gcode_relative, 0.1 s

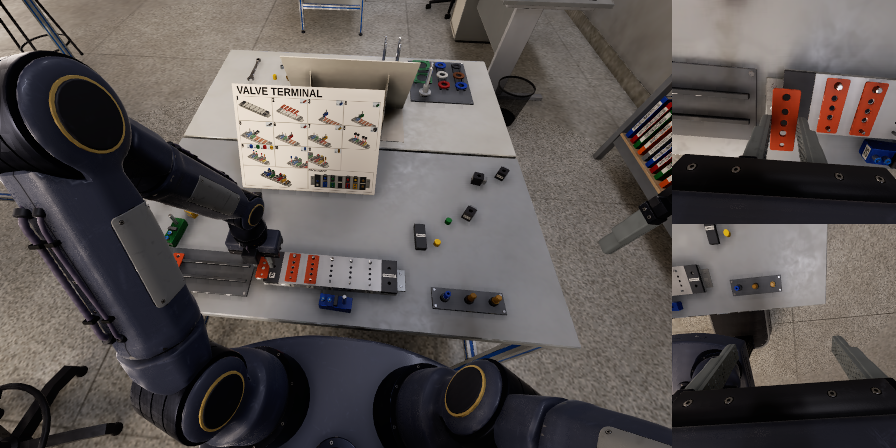R 268 -394 396, 0 0 -100, 0 -100 0, 110. L 346 216 73, -1 0 -100, 0 -100 0, 29. Base. Head 6 57. Camera 42 7 736, 55 5 -84, 10 -100 0

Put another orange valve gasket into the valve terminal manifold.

T1 G91 G1 X0.1 Y-0.4 Z-0.2
T2 G91 G1 X1.8 Y-27.4 Z2.6 A0.0 B0.0 C0.0 S0.1
